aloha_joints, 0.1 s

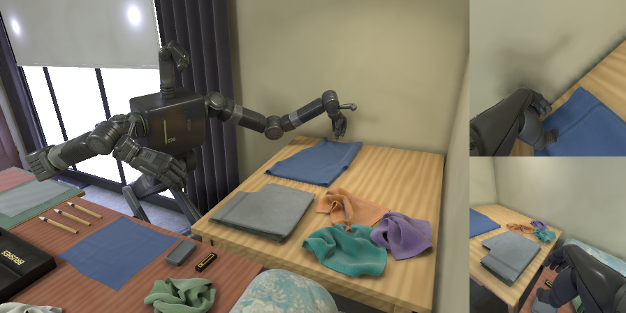R joints 96 68 -65 97 -69 64 -172, 531 -263 992, -7 42 -90, 88 44 14, 45, tips 15 17 124, 21 77 125, 4 77 125, -13 77 122, -28 79 109. L joints 50 49 13 69 -5 -107 58, 438 710 835, 1 -3 -100, 20 -98 3, 37, tips 15 -21 125, 21 -72 126, 4 -72 125, -13 -73 121, -28 -75 109. Torso joints 170. Base. Camera 1296 -636 1413, -72 57 -40, 64 77 -7
[0.881, 0.858, 0.227, 1.205, -0.094, -1.859, 1.015, 0.38, 0.015, -0.021, 0.125, 0.021, -0.072, 0.126, 0.004, -0.072, 0.125, -0.013, -0.073, 0.121, -0.028, -0.075, 0.109, 1.681, 1.193, -1.132, 1.694, -1.211, 1.125, -3.008, 0.47, 0.015, 0.017, 0.124, 0.021, 0.077, 0.125, 0.004, 0.077, 0.125, -0.013, 0.077, 0.122, -0.028, 0.079, 0.109, 0.170, 0.000, 0.000, 0.000]

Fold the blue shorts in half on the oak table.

[0.878, 0.855, 0.228, 1.197, -0.097, -1.854, 1.023, 0.39, 0.015, -0.020, 0.125, 0.021, -0.073, 0.126, 0.004, -0.073, 0.125, -0.013, -0.074, 0.121, -0.028, -0.076, 0.109, 1.682, 1.191, -1.133, 1.693, -1.212, 1.125, -3.007, 0.47, 0.015, 0.017, 0.124, 0.021, 0.076, 0.125, 0.004, 0.076, 0.125, -0.013, 0.077, 0.122, -0.028, 0.079, 0.109, 0.170, 0.000, 0.000, 0.000]
